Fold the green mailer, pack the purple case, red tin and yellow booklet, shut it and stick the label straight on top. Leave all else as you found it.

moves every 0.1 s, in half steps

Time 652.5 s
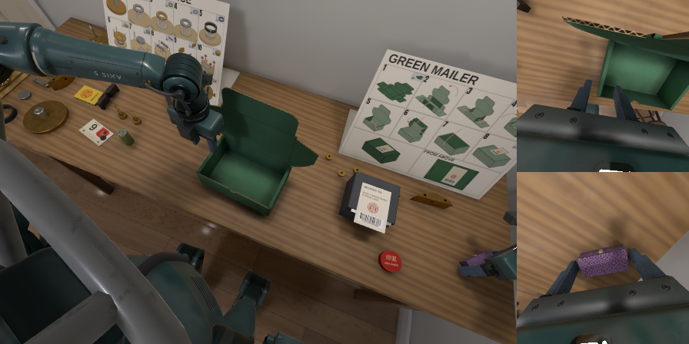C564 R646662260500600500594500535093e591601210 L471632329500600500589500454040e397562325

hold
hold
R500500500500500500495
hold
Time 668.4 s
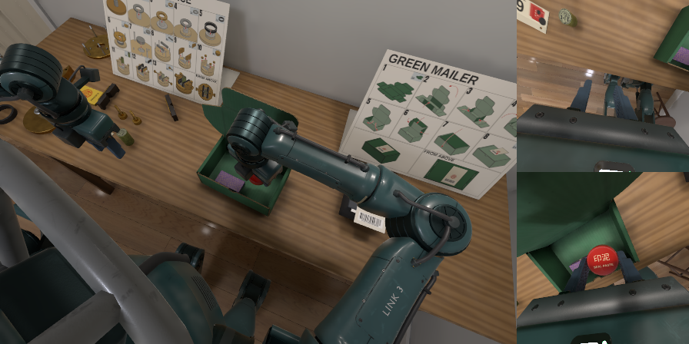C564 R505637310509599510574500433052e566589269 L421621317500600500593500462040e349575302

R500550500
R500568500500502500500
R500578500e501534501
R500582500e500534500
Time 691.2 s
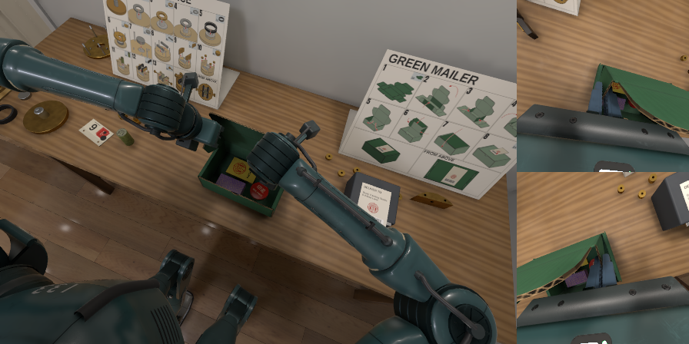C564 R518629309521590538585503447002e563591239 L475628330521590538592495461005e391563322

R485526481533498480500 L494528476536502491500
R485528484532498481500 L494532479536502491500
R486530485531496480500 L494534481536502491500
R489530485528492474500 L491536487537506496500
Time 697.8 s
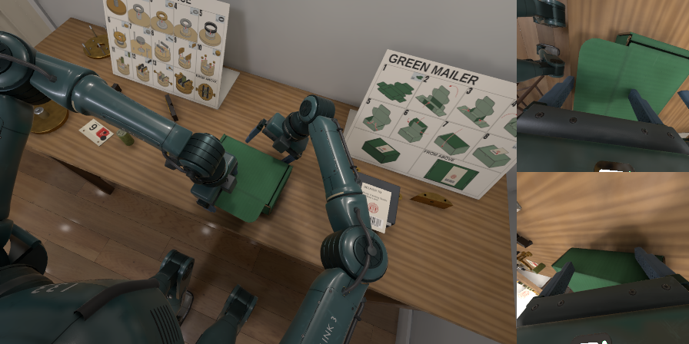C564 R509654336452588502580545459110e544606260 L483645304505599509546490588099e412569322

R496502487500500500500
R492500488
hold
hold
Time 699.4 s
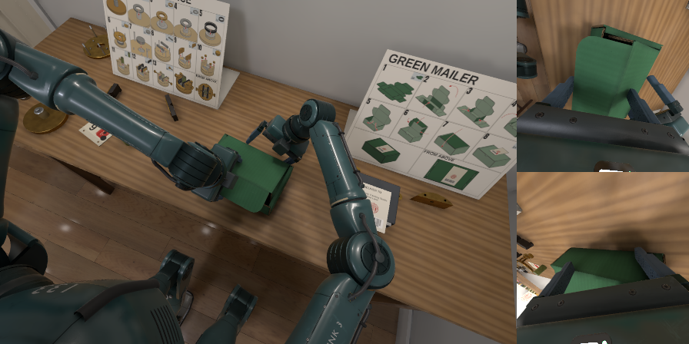C564 R509654335452588505578545457110e546607258 L486640310517593531545464582093e411562319

L518500538503500497490
L514510530486500508490
L511508520470498517490
L504510510467498517490
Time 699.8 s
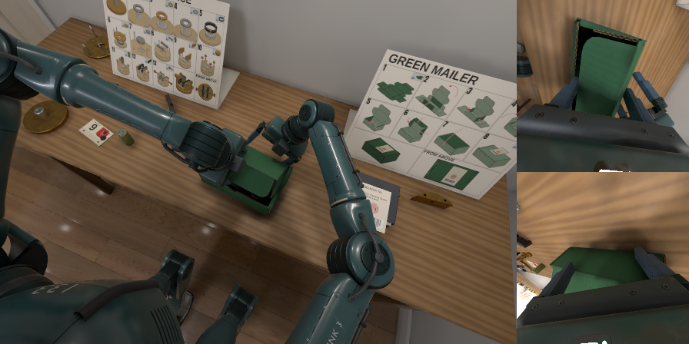C564 R509654334452588504579545458110e546607258 L490636317517594530546466582079e412564320

L497518497471500516490
L493522490486500508490
L492522486500500500500
L492516486503500497496
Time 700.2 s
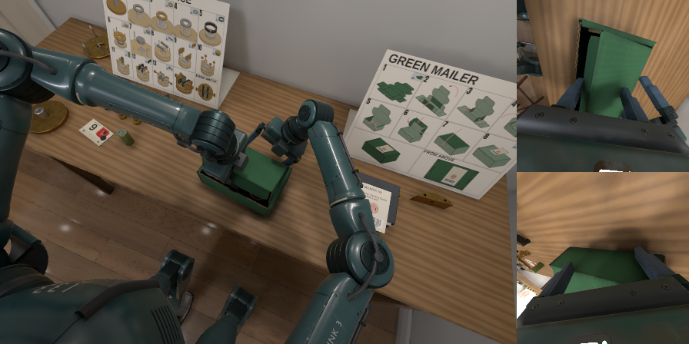C564 R508654334452588502579545459110e546607258 L490640316510598519547478585067e413567321

R501498501500500500500 L493514487497500500509
R510490510500502500500 L491514481486500508500
R521478514500504497460 L485514475477500513520
R545462496499504487460 L488516478473500515500
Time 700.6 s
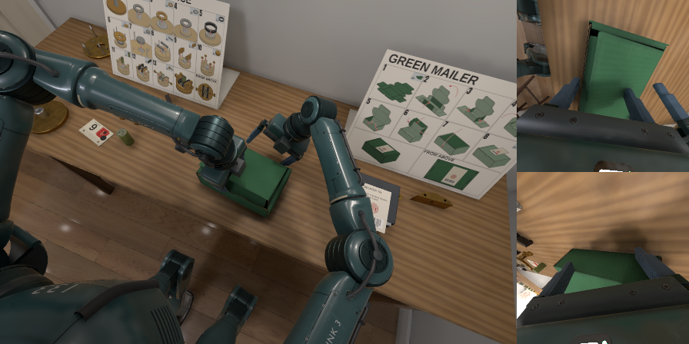C564 R510652335452588503579545458110e545605259 L488642313508599514548484586080e413569322

R567450476498504474460 L489516483475500515507e510518505
R575442460497504467460 L492514486484500509500
R571440453497502467500e538442465 L495512491
R564438446497502467500 L497512494
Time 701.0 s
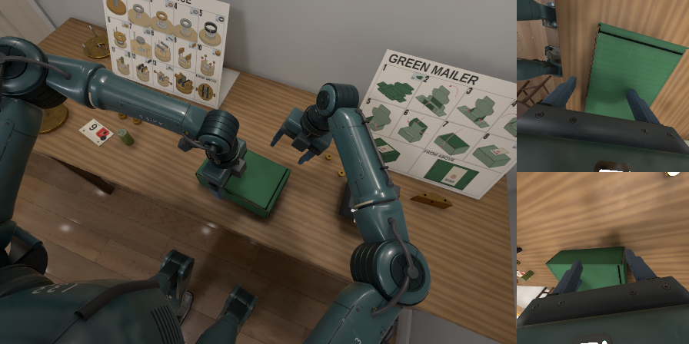C564 R526639328473596502586525455073e553595252 L486644310501600501548499588092e414571323

R559438440497504467500 L499506496
R553440437497504467500 L499480496
R546442438496502469500 L497448497
R527464461496502481500 L500424500
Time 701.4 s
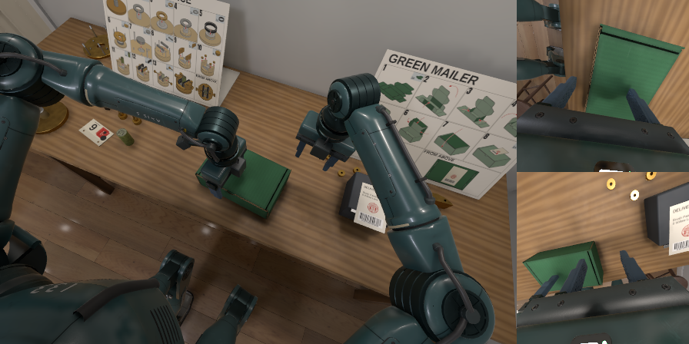C564 R538626314497600501588503453060e560585243 L486640309500600500548500588091e413569322

R508488488 L500418500
L500450500
L500484500
hold
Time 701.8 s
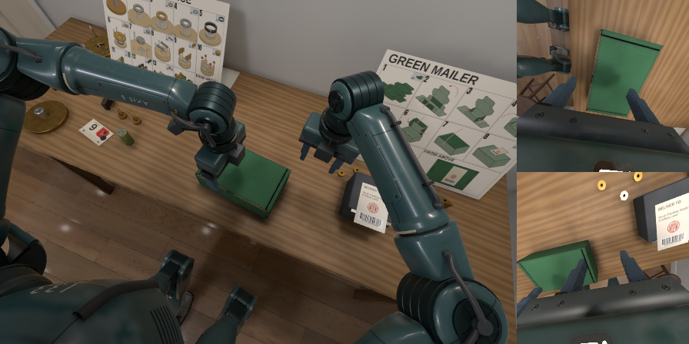C564 R539624312500600500588500452060e560584242 L486628310500600500548500588091e412565321

hold
hold
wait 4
B496501500
B483502500
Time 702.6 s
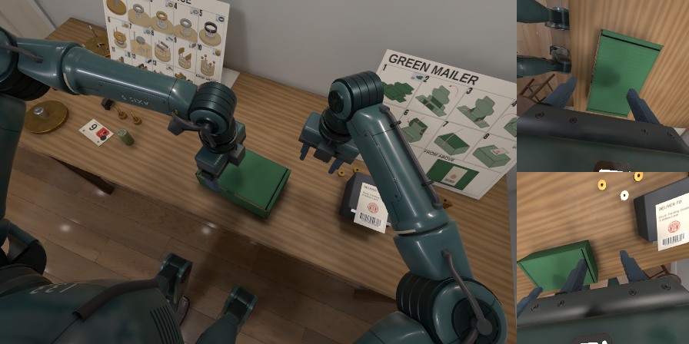C564 R538624312500600500588500452060e560584241 L486629309500600500548500588091e412565320

B468503500
R497496497 B458504500
B459504500
B469503500
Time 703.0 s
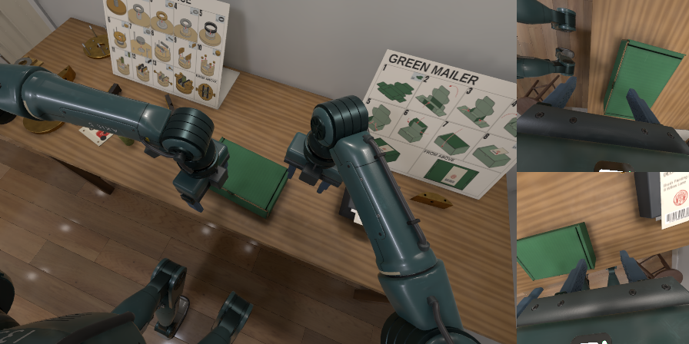C564 R530624300500600500588500452060e551584228 L478628297500600500548500588091e403565307

B486501500
hold
hold
hold
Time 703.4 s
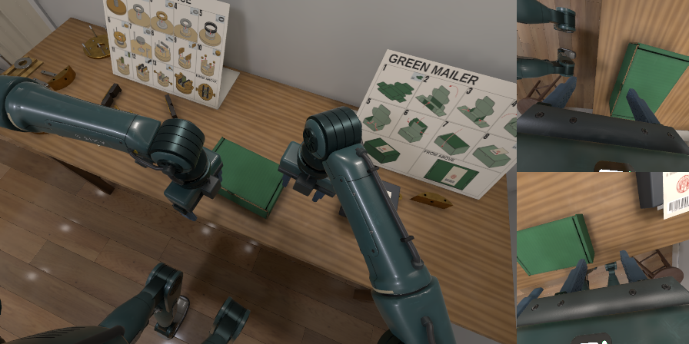C564 R528624296500600500588500452060e549584225 L475629293500600500548500588091e401565304

hold
hold
hold
R522494488506480483487 L494488541500500500460
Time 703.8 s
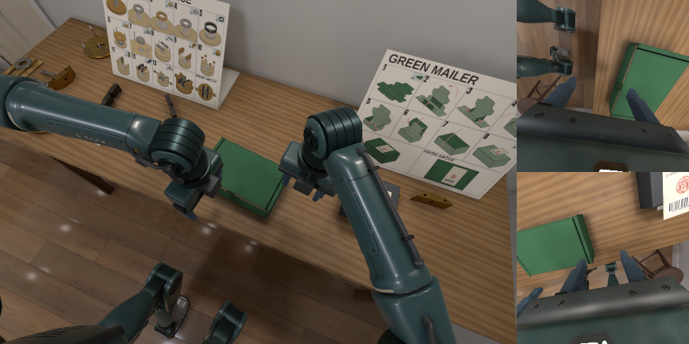C564 R528624296501600501589499454060e549584225 L475628294500600500548500588091e401565304

R545490475511458468500 L488478582500500500460
R552494468513452464500 L483486600500500500460
R555502468513452464500 L485500604500500500460
R554508470514452462500 L486510606500500500460
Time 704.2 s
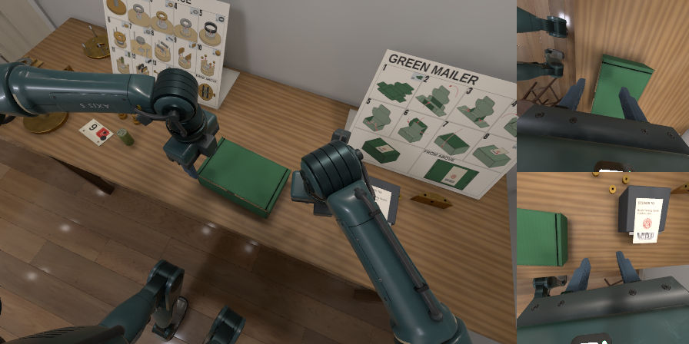C564 R540624289526595516596476488047e555583214 L472626316500600499548501588058e397568306

R554510470514452462500 L486514606501500501466
R552510471513454464500e527508423 L486524597
R549510471511452462500e523510419 L487534586
R548510472511452462500 L491526552
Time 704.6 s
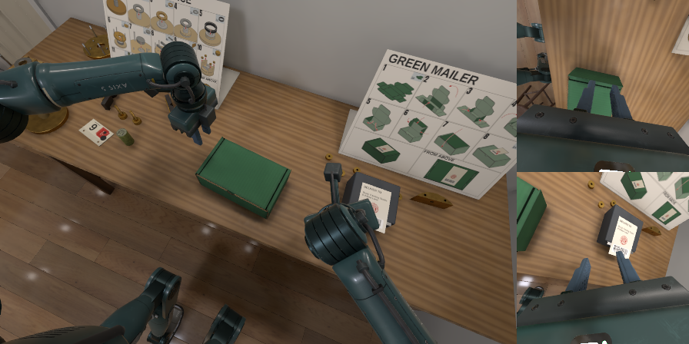C564 R551626282542582538584449518047e561585197 L469632336499600499548501588028e399574308

R548512472513454464500 L498508515
R546512471514452462500
R545512472514452462500
R543514473513452464500
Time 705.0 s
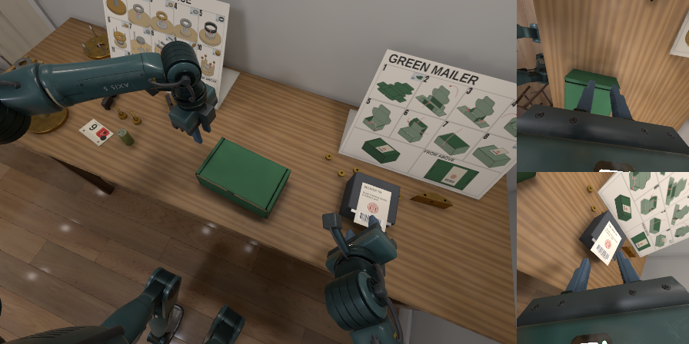C564 R561628276545565562555426538047e563592174 L469632336500600500548500588028e400575308

R541518473513452464500
R538522476514452462500
R531526480513454467500
R516516488508472479500
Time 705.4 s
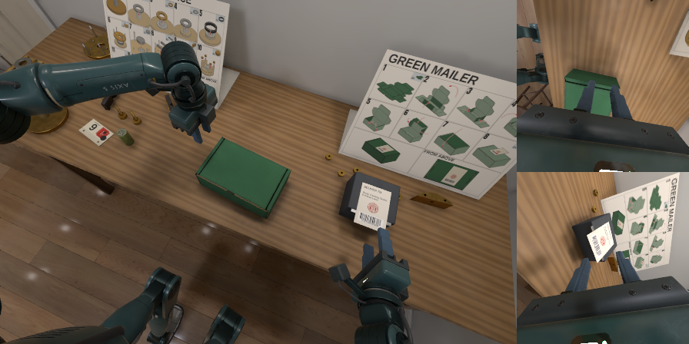C564 R568634271535548580520412544047e558597154 L469632336500600500548500588028e400575308

hold
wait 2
R500500500
hold
hold
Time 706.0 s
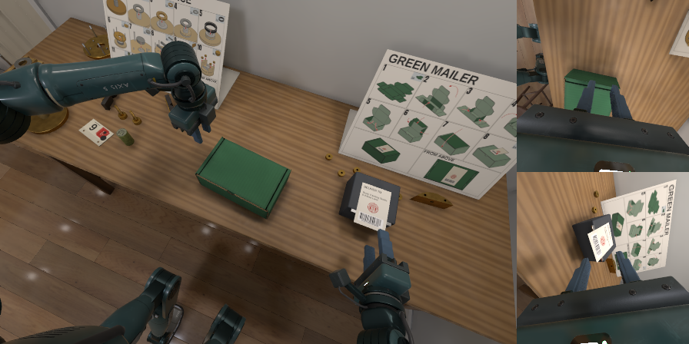C564 R568634271534547581518412543047e557597152 L469632336500600500548500588028e400575308

L503500500
hold
L500500500
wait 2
R506516516500498500500
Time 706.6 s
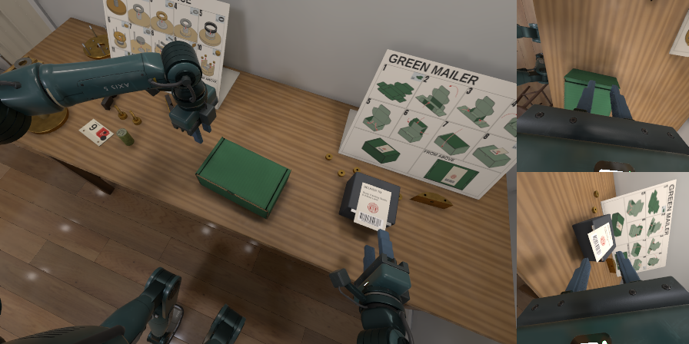C564 R568634271534547581518412543047e558597152 L469632336500600500548500588028e400575308

R513534532
R516540537500498500500
R516536537
R516524537
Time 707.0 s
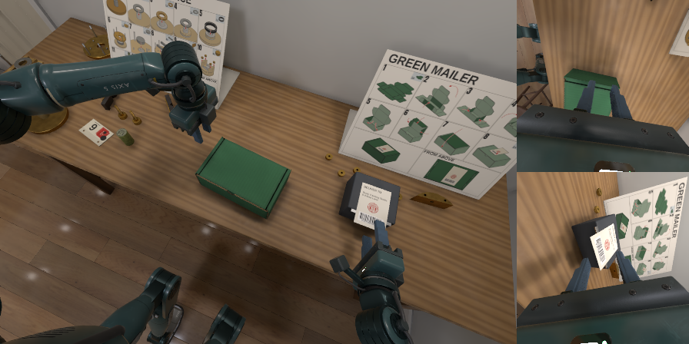C564 R572641278533547582518412544047e560598160 L469632336500600500548500588028e400575308

R514512533
R508504520
R503502506
hold
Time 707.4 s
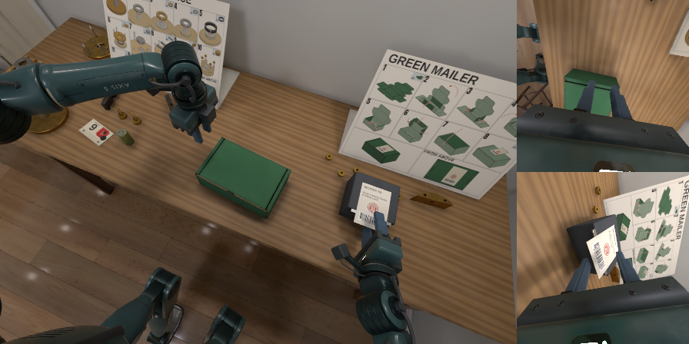C564 R574643283533547582518412543047e562598165 L469632336500600500548500588028e400575308

R500500500500500500460
R500500500500500500460
R500500500500500500460
R500500500500500500463
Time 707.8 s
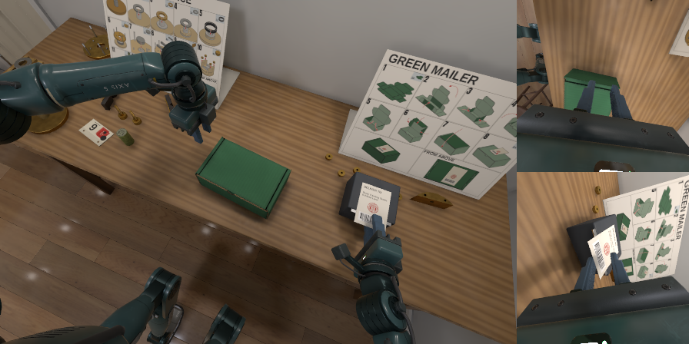C564 R574643283533547582518412543023e562598165 L469632336500600500548500588028e400575308

hold
hold
hold
hold
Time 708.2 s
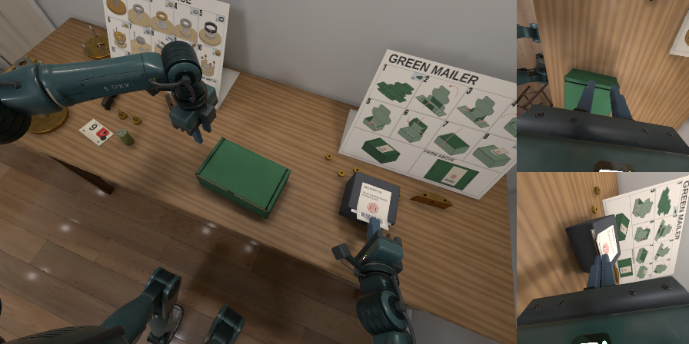C564 R574643283533546582517411543000e562598165 L469632336500600500548500588028e400575308

hold
hold
R499484496
R496460493
R492432483
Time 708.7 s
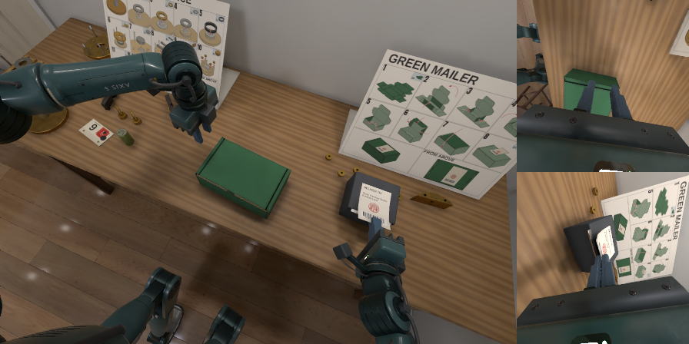C564 R573639282533547582518412543000e561597164 L469632336500600500548500588028e400575308

R490418474
R484426463503500500500
R476440459506500497500
R454456488506500497500
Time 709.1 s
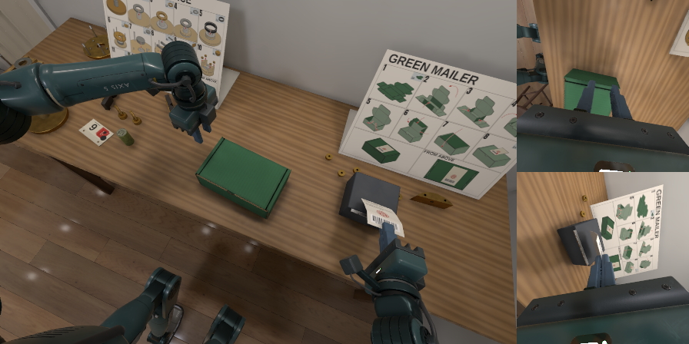C564 R571625276533546582517411542000e559596155 L469632336500600500548500588028e400575308

R430470524504502499500
R415484543501504499500e519482570
R412494543501504499500e518480587
R412496543504504499500e515480593
